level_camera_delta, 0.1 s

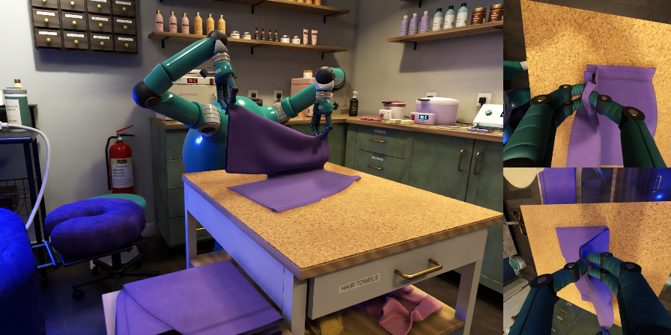R -68 52 1137, 22 91 -35, -48 41 77, 0, tips 0 -7 143, 12 7 145, -12 7 145. L 283 176 1365, 0 100 2, 53 1 -85, 2, tips 0 9 144, 12 -10 145, -12 -9 145. Base. Camera 1102, 0 22 98, 100 -1 0

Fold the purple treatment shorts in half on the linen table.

R493496510498500499500t500516491i500486494m500487494 L494497511499500499498t500481490i500515494m500514494 B500500500
